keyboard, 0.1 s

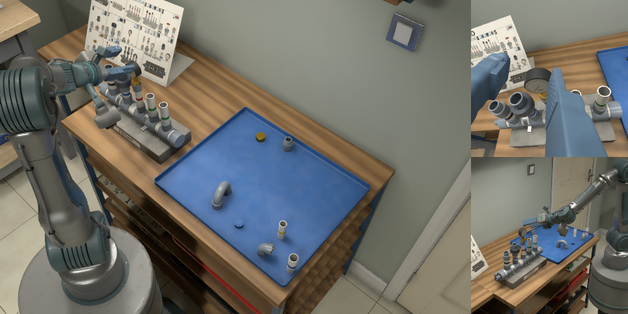R -305 884 1048, 51 46 73, 55 48 -69, 49. Base. Camera 1209, 1 78 63, 100 -1 0

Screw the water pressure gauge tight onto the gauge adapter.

> r1 w1 e4 j2 x2
